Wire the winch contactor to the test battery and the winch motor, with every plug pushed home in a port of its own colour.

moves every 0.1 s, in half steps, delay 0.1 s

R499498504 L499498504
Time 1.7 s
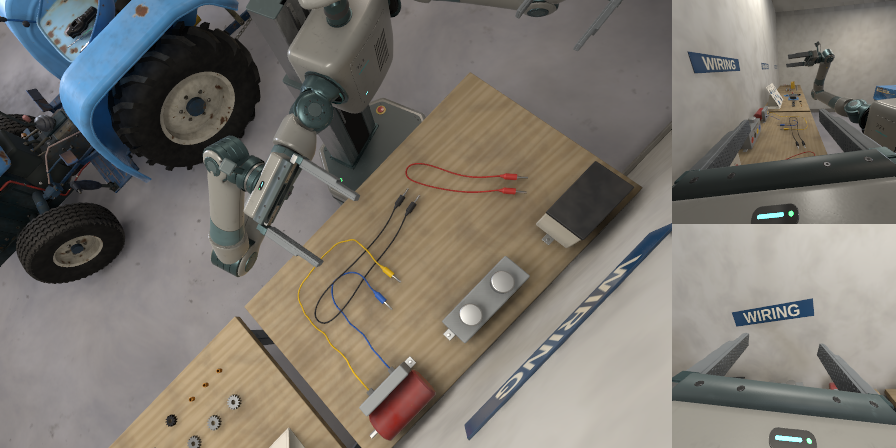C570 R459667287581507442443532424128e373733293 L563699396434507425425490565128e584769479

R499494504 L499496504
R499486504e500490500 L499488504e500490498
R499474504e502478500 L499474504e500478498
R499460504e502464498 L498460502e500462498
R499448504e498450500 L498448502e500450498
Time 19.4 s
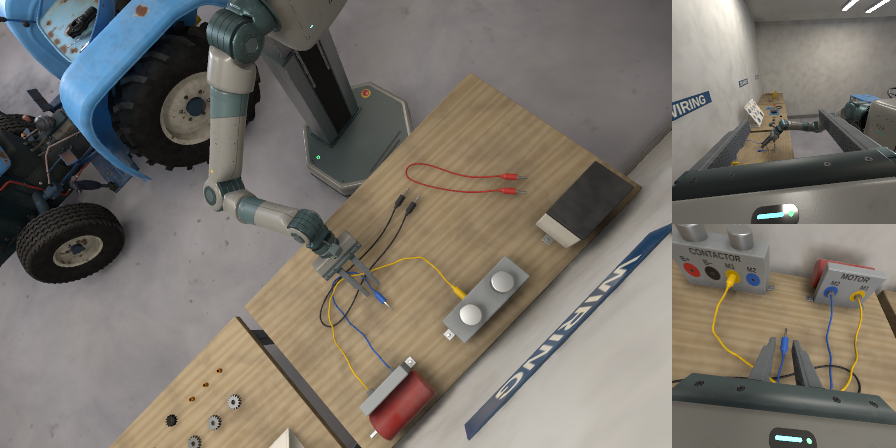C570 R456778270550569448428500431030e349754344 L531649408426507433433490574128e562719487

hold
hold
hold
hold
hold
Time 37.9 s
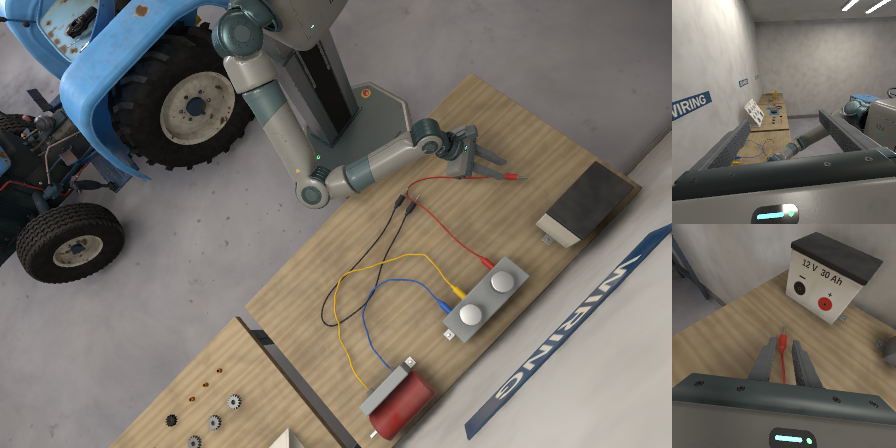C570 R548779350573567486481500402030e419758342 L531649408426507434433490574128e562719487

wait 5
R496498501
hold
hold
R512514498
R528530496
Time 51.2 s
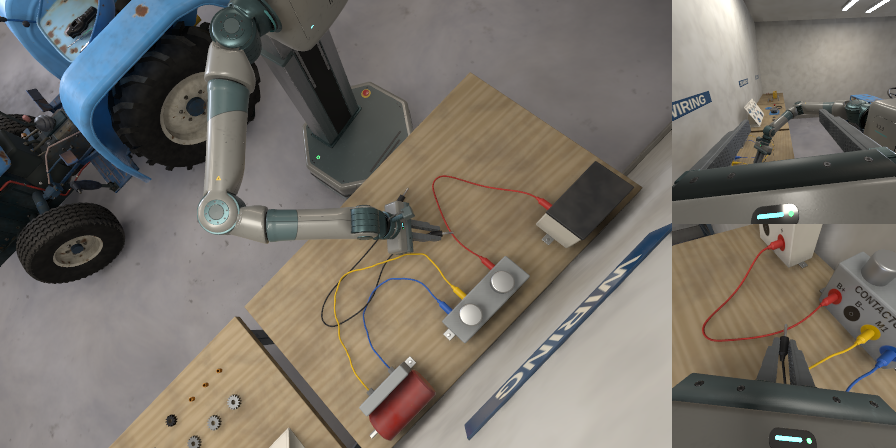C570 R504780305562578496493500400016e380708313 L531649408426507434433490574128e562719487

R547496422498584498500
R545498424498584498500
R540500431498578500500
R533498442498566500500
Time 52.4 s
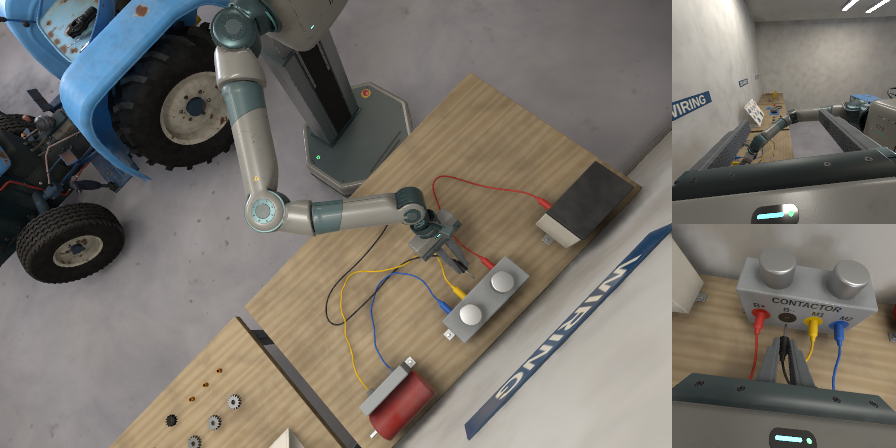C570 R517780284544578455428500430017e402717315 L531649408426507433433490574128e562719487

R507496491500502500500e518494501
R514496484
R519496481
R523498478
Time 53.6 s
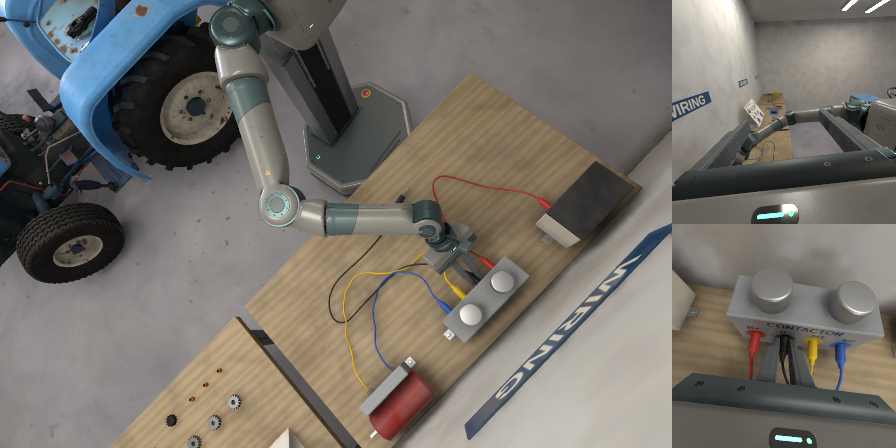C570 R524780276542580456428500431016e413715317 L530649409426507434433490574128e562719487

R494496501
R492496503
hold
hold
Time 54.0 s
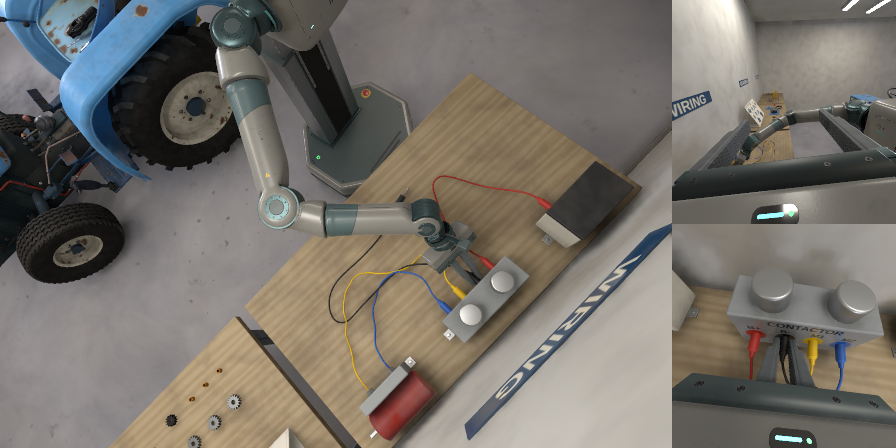C570 R524780276543578455428500431016e411716316 L532649407426507433433490574128e562719487

R497494505498500498500
hold
hold
R498496502
R500498502500500500514
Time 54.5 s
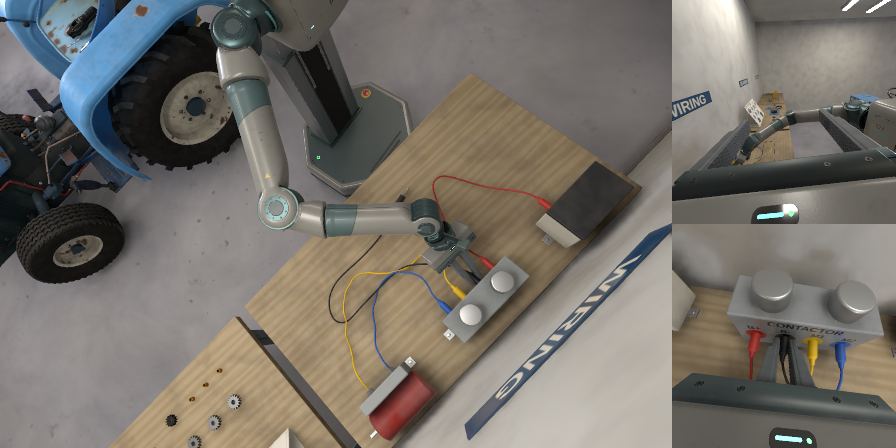C570 R524780276543578455428500431016e411716316 L531649408426507433433490574128e562719487

hold
hold
hold
R498496502
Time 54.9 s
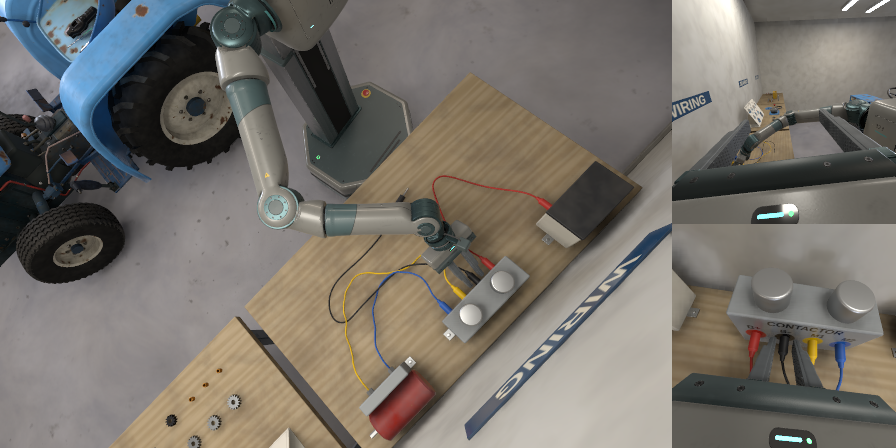C570 R524780276543578455428500431030e411716316 L531649408426507434433490574128e562719487

R491482507498498500500
R482466517498494500500
R467448535500478500500
R452440554500460500500e418460478
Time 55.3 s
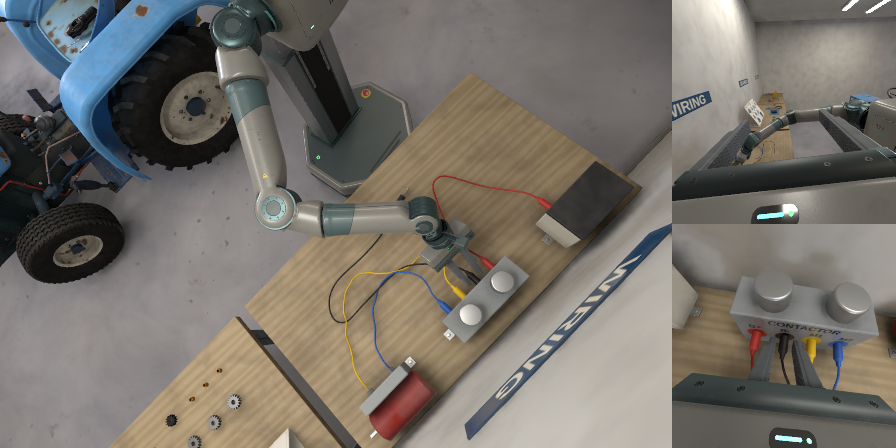C570 R522776278544578456430499428030e407714315 L531649408426507434433490574128e562719487

R436444571500440500500
R426454582500426500500
R421470589502418500500
R417478592502414500500
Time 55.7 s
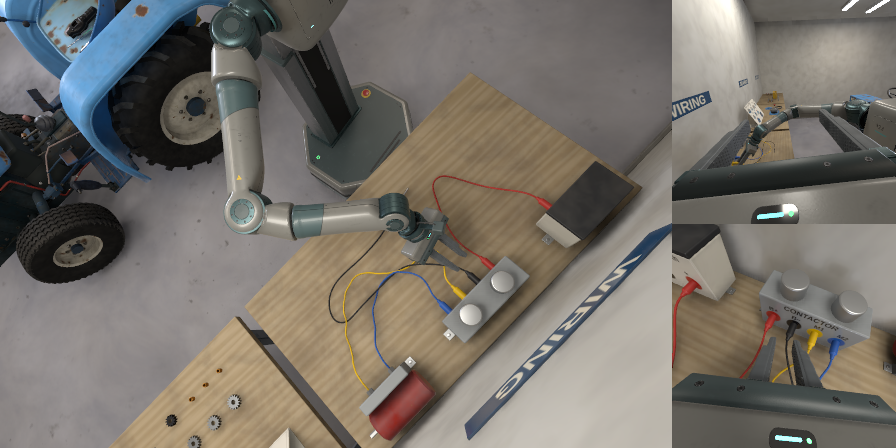C570 R512769290557578474460499408030e388707312 L531649408426507434433490574128e562719487

R416488594502414498500
R414494594502414498500
R412500595502414498500
R410504595502412500500
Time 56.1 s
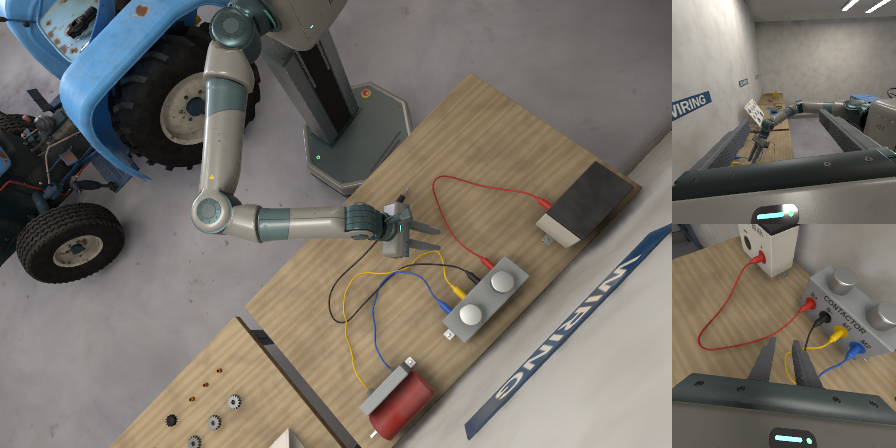C570 R498768305562578503507499400030e372704313 L531649408426507434433490574128e562719487

R408510597502412500500
R410514597502412500500
R412522595502412500500
R415528590502416500500e498512502
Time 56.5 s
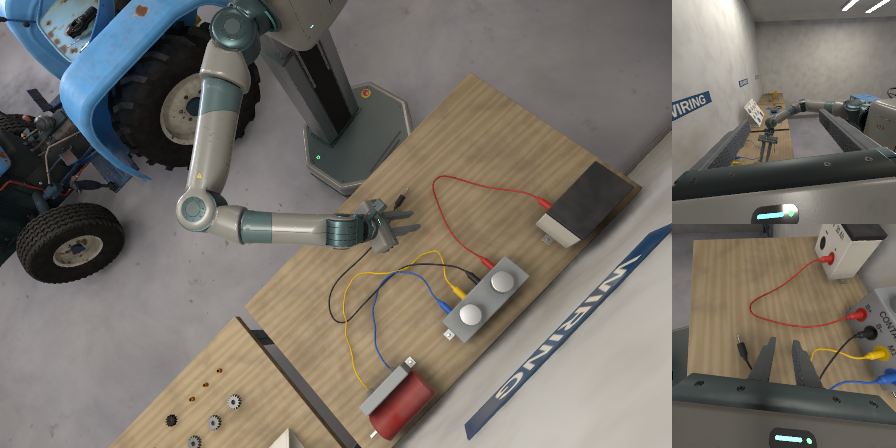C570 R485770318555578528547499412030e365704314 L531649408426507434433490574128e562719487

R427534580504426499500e510516500
R443536566502442500500e514518500
R465534546502462500500e518518499
R482528529
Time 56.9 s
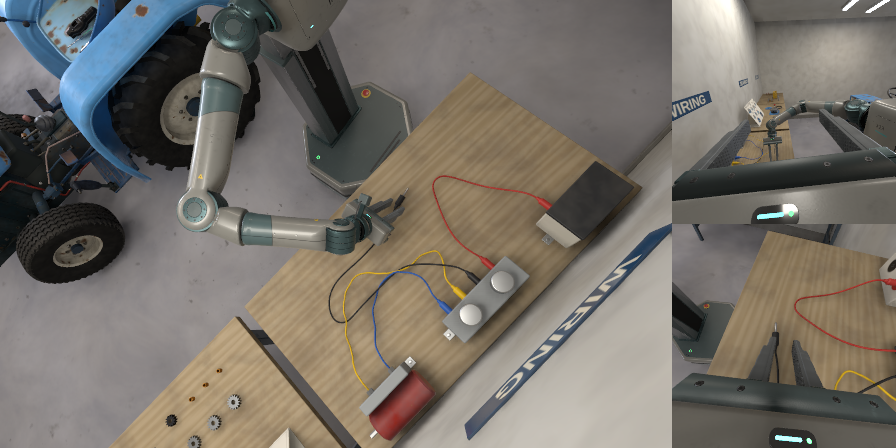C570 R474776330540578549578499438030e365707315 L531649408426507434433490574128e562719487

hold
R497506509500496500500
hold
hold
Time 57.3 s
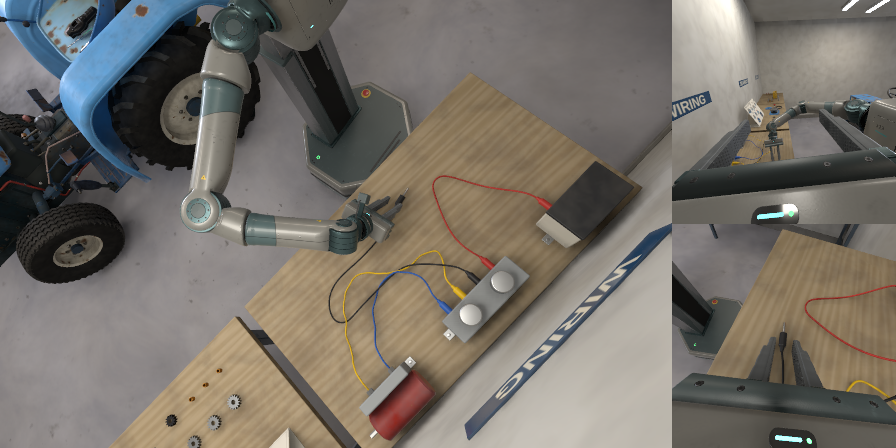C570 R473778332538577551581500441030e366707315 L531649408426507434433490574128e562719487

hold
R508516513
R516534524
R519550531500498502500
R521554531
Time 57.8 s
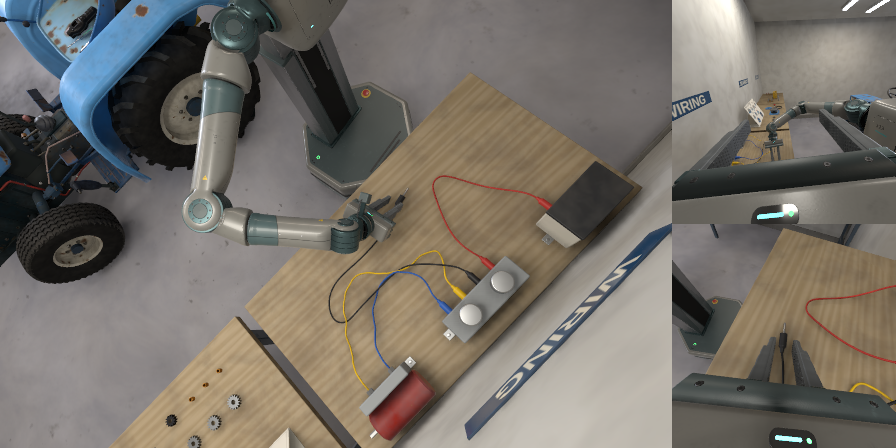C570 R474782334537577551581500441030e368710315 L531649408426507434433490574128e562719487

R516544524
R511534517
hold
R501508506
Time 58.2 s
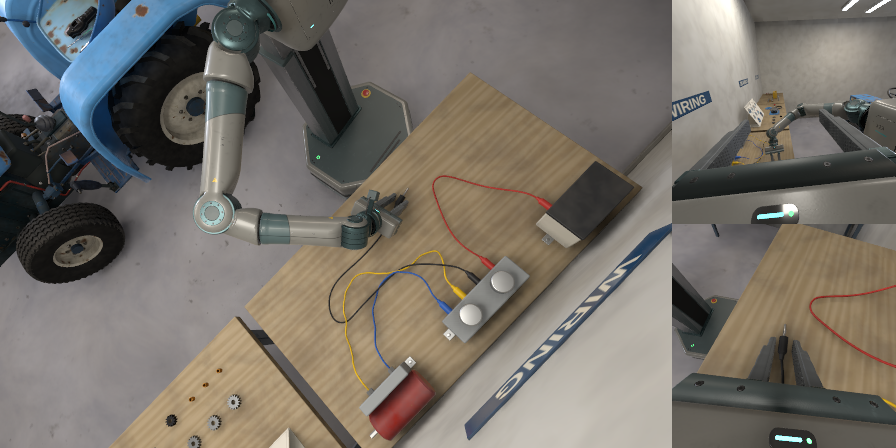C570 R477789337536578552581500442030e371713315 L531649408426507434433490574128e562719487

hold
hold
hold
R498498502498500500470
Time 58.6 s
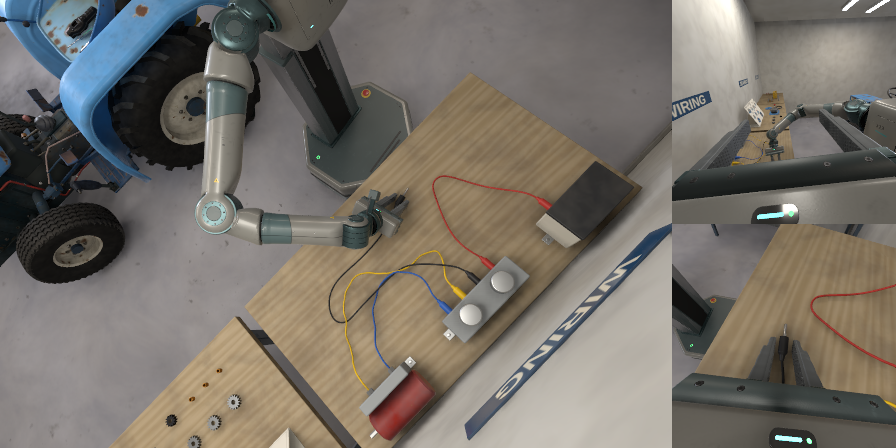C570 R477790337536578551581500442030e371713315 L531649408426507434433490574128e562719487

hold
R498496502
R500496502500500500500
R500492502
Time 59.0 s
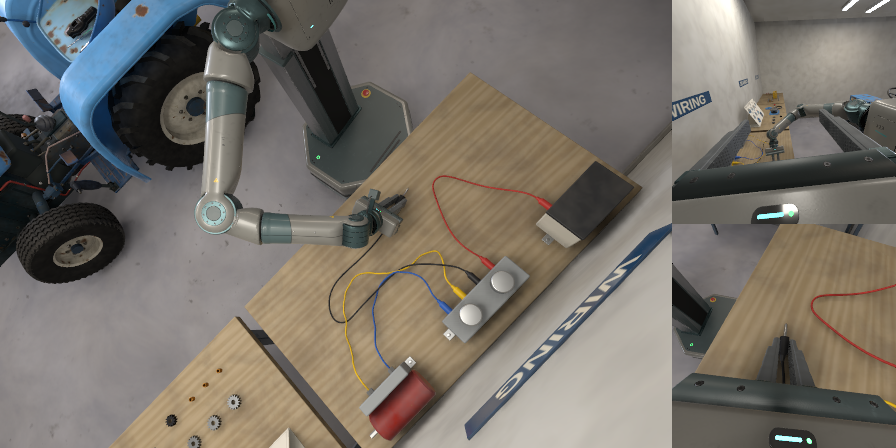C570 R477790338536578551581500442017e371713315 L531649408426507434433490574128e562719487

R507474503500502500500
R517454505500508500500
R551434512500524500500
R588426519500542500500
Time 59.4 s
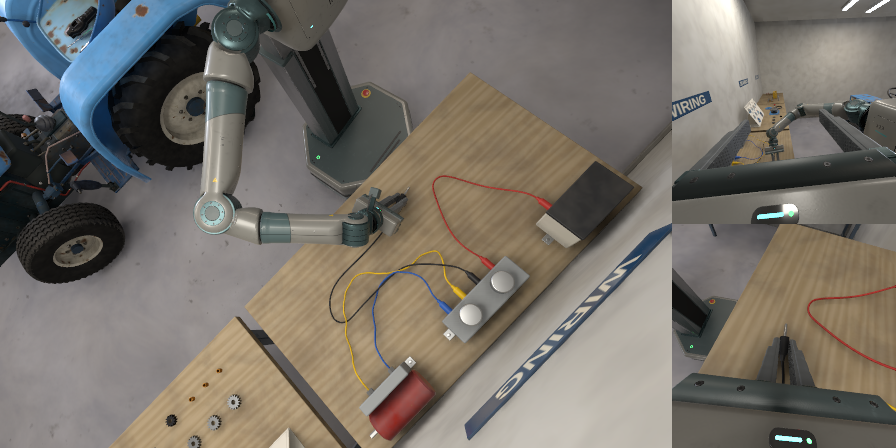C570 R480784338538578549579500438017e371711315 L531649408426507434433490574128e562719487

R621434526500558500500e555480487
R640444527500568498500
R646458528500570498500
R646466528500572498500e605510498
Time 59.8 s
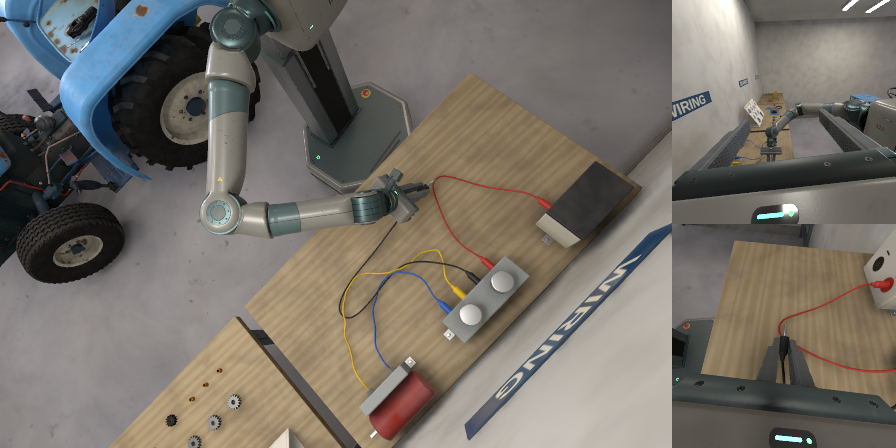C570 R500775341552579533554500416017e381709313 L531649408426507434433490574128e562719487

R646474528500572498500e620526506
R648478526500574498500
R649482523500574498500
R651486521499576496500
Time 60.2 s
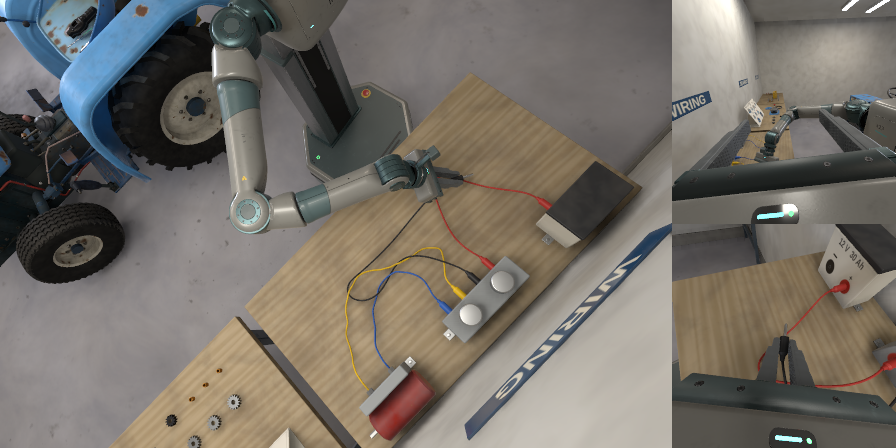C570 R524772345561579511517500401017e401713314 L531649408426507434433490574128e562719487

R648492517500576498500
R646496518500576498500
R646502514498576498500
R644508512498576498500
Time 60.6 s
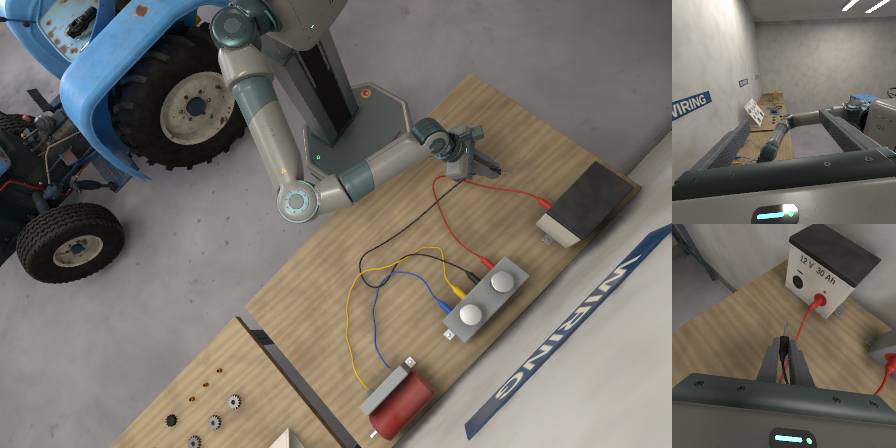C570 R545771347561578489481501402017e422718320 L531649408426507434433490574128e562719487

R639516509498576498500e685522619
R632522504498574500500
R613528499498564500500
R590532494498552500500
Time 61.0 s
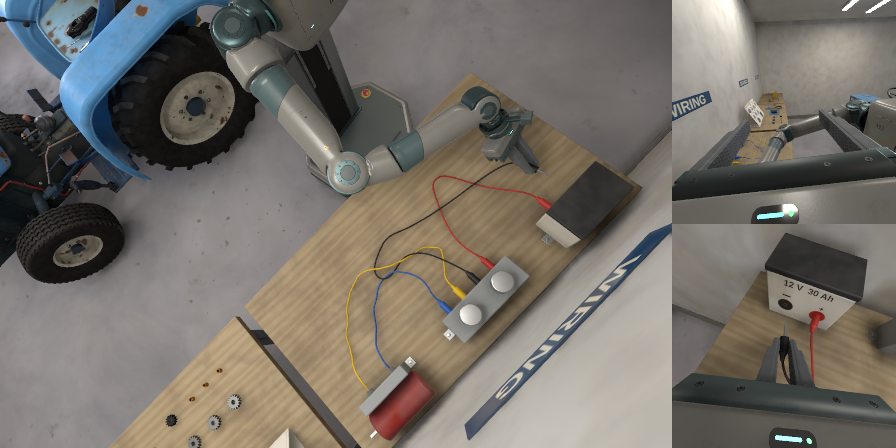C570 R571775348550578463440500420017e457722342 L531649408426507434433490574128e562719487

R561532490498534500500
R534528487
R515518490500508500500
R503510491
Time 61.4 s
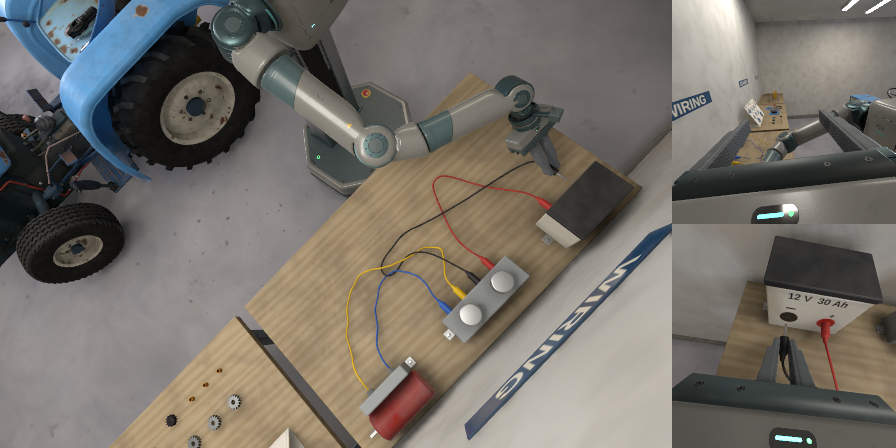C570 R580779347544578455429499430017e468723353 L531649408426507434433490574128e562719487

hold
hold
hold
hold
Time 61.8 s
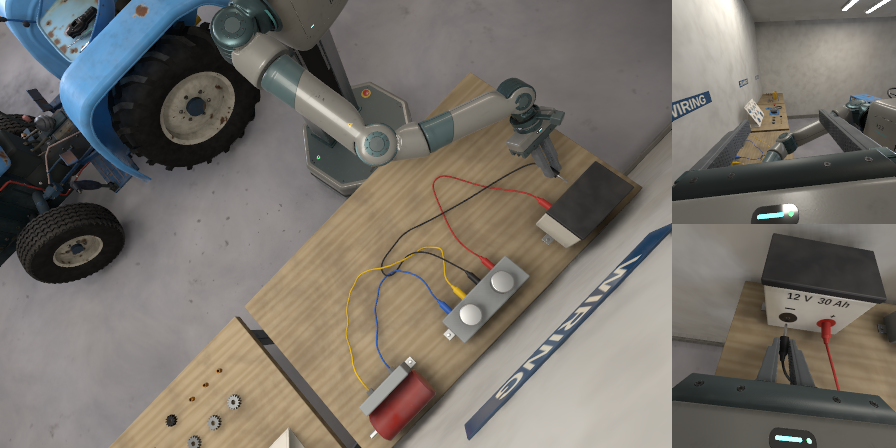C570 R580780346544578455429500430017e468723354 L531649408426507434433490574128e562719487

hold
hold
R494498499
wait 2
R496498499
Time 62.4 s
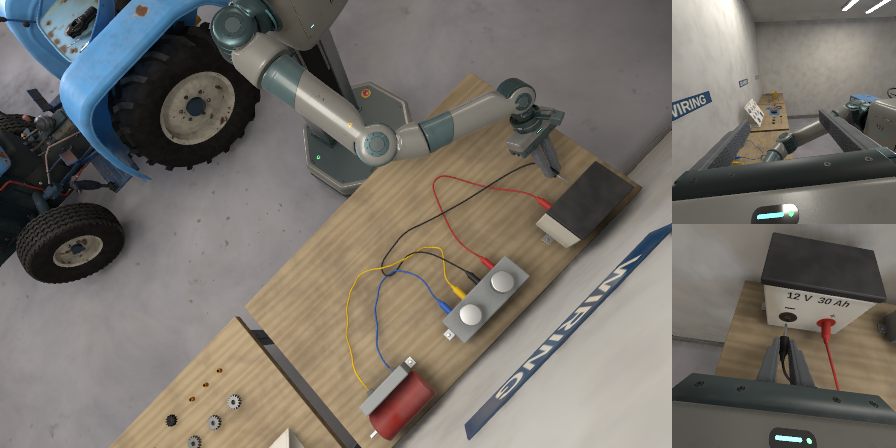C570 R580780346544578455429500430017e468723353 L531649408426507433433490574128e562719487

hold
hold
R501498494
R506498487500502500500
R513496482
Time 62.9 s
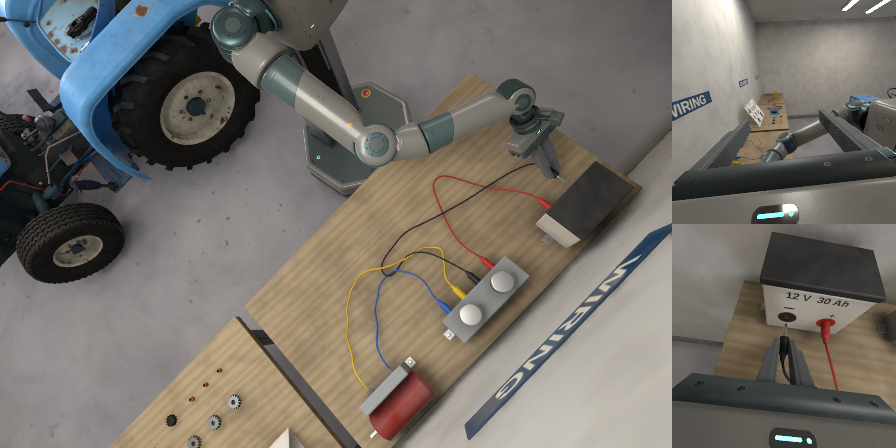C570 R580780345544578455429500430017e468723354 L531649408426507433433490574128e562719487

R517496477500502498500
R521496477
R522496474
R524496470
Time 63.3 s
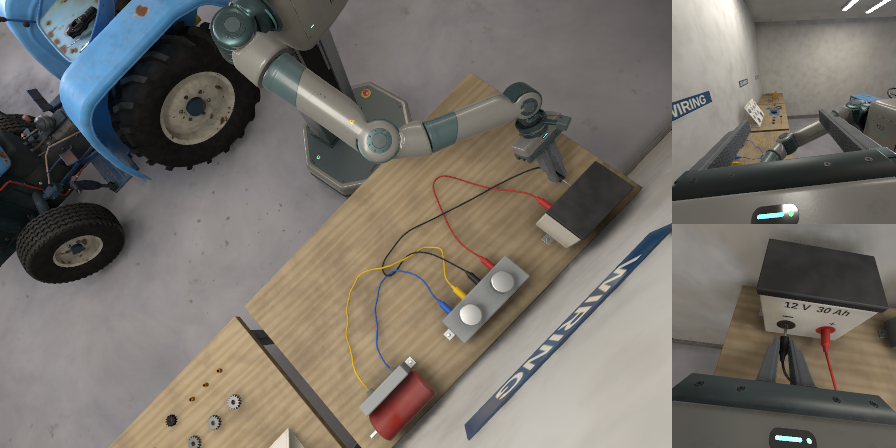C570 R584780342544578455428500430017e470722356 L531649408426507433433490574128e562719487

R526498470
R529498465
R529498465
R525498466
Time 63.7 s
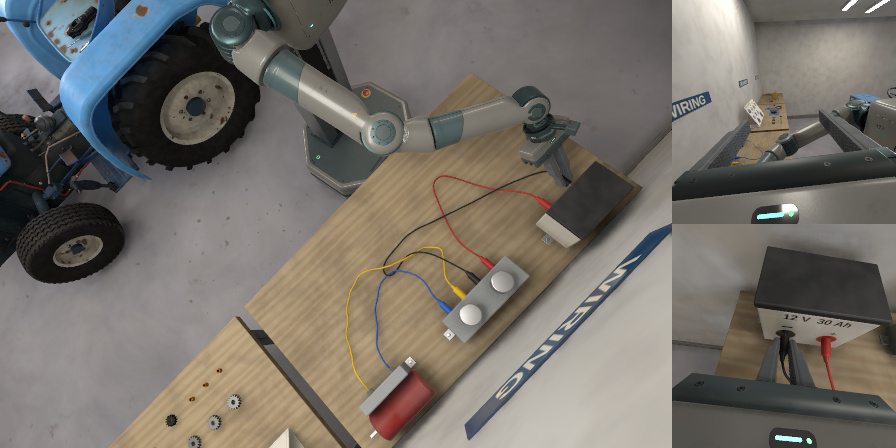C570 R587780338543579456428500430017e474720360 L531649409426507433433490574128e562719487

R516498475
R502498490
R492498499
R490498502
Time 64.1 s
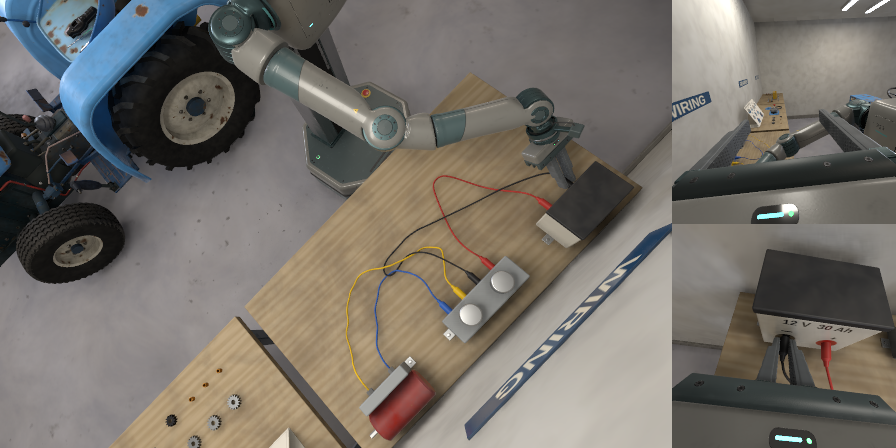C570 R587780338543579456428500430016e474720360 L531649408426507433433490574128e562719487

hold
hold
R492496501
hold
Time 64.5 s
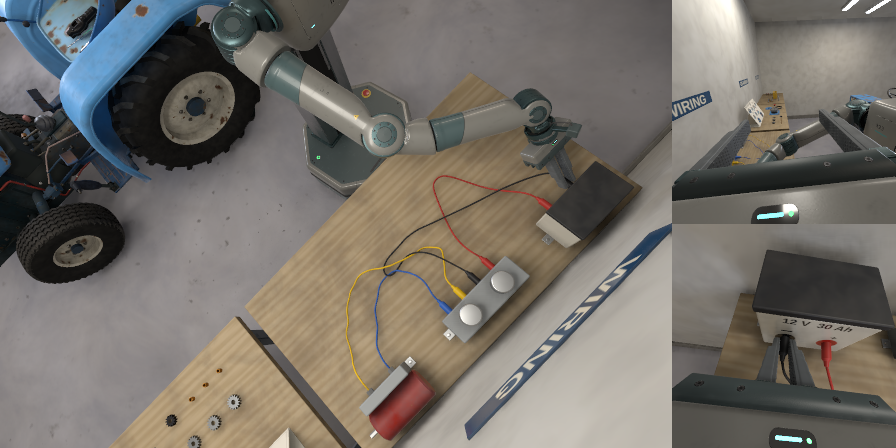C570 R587780338544578455428501430016e473720358 L532649408426507433433490574128e562719487

hold
R494496501
R496498499500500500514
hold
R498498498
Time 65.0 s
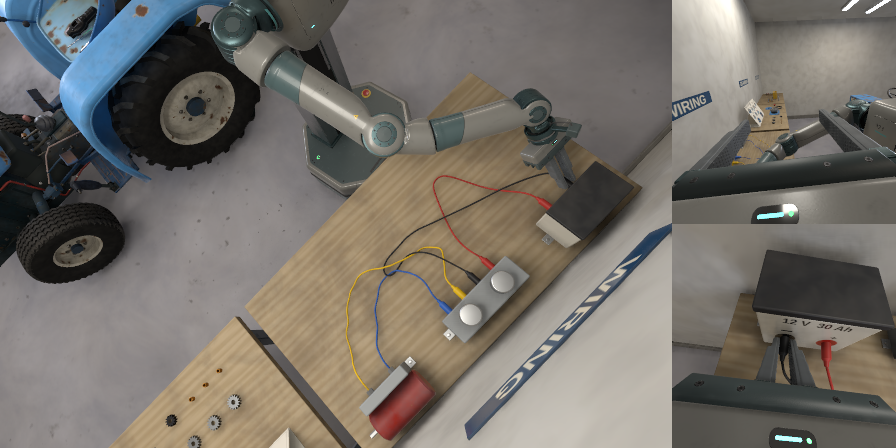C570 R587780338544578455428500430030e472720358 L531649408426507434433490574128e562719487

hold
R498496500
R491480507
R482462515
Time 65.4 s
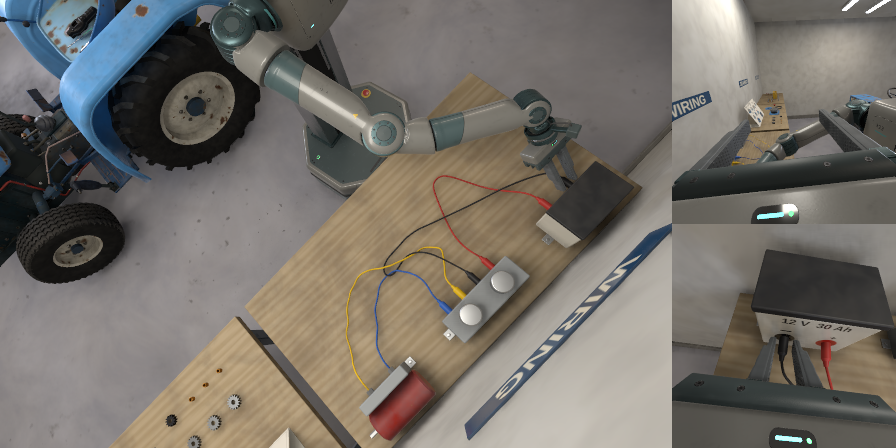C570 R587780338544578455428500430030e473720358 L531649408426507434433490574128e562719487

R468436527
R456418539500500500513
R445410551
R438412558500502500539
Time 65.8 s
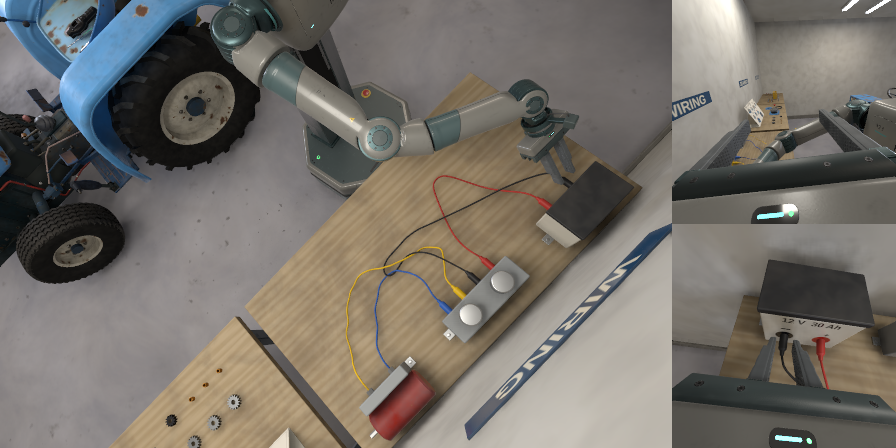C570 R583770342544578455428500430043e469717352 L531649408426507434433490574128e562719487

R433420563
R431428565500502502506
R435442563
R442454554
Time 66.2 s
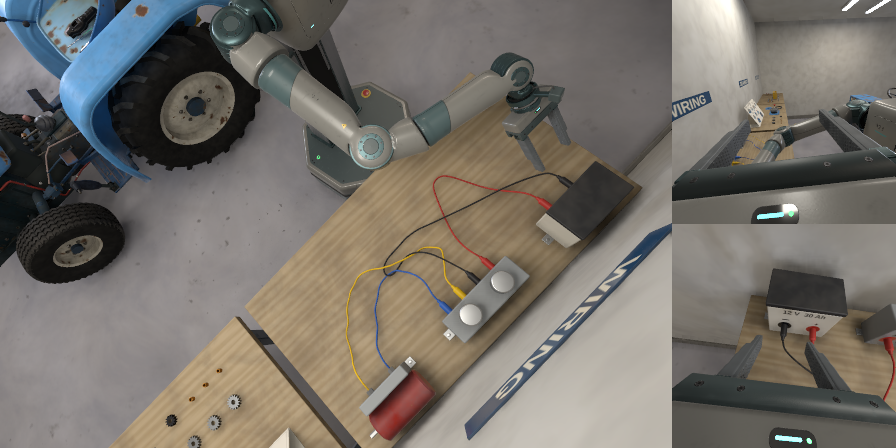C570 R573758352544578455428500431080e466714347 L531649408426507434433490574128e562719487

R456468541
R468480527
R480488515
R489494508500500500500
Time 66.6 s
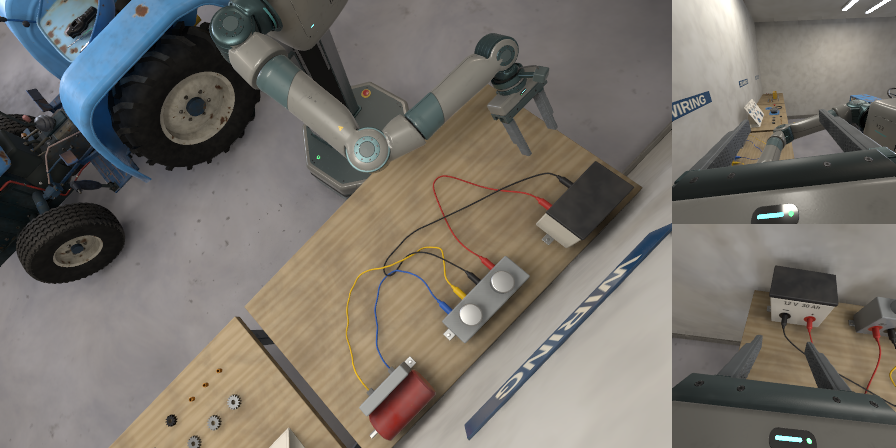C570 R566753359543578455428500431080e465713346 L531649408426507434433490574128e562719487

hold
hold
hold
hold
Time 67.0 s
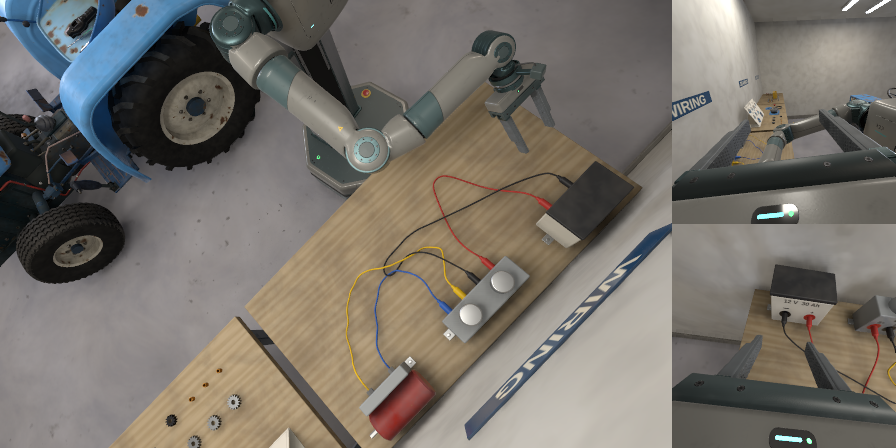C570 R566752360543578455428500431080e465713346 L531649408426507434433490574128e562719487

hold
hold
hold
hold
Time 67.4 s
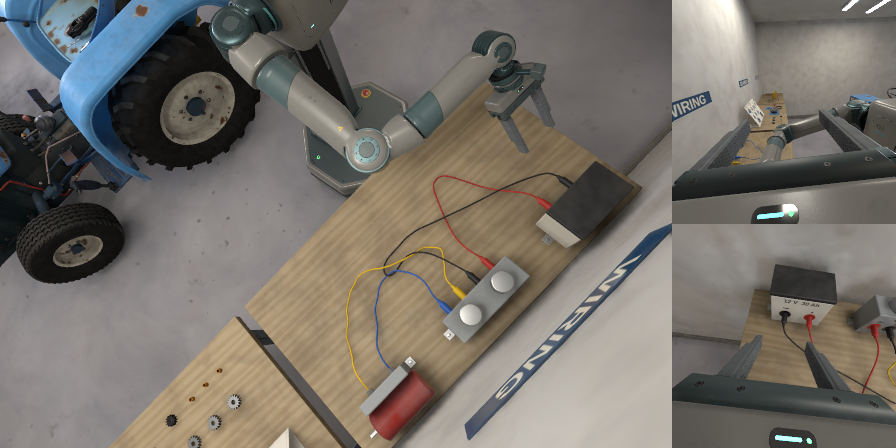C570 R566752360543578455428500431080e465713346 L531649408426507434433490574128e562719487

hold
hold
hold
hold
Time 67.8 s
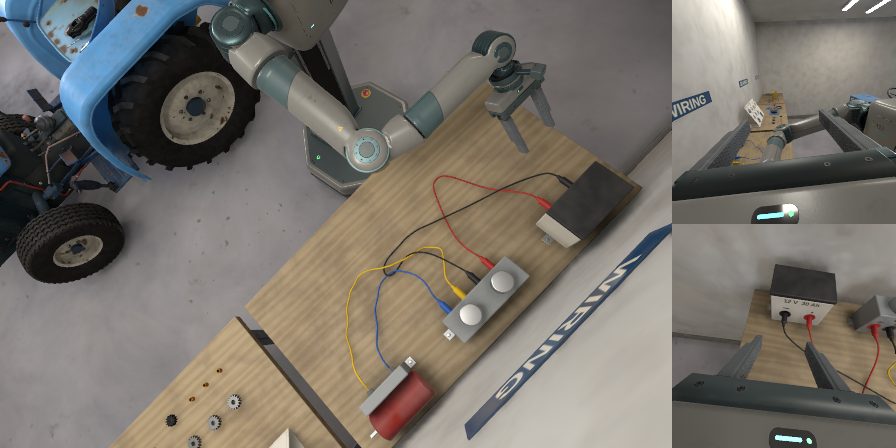C570 R566752360543578455428500431080e465713346 L531649408426507434433490574128e562719487

done
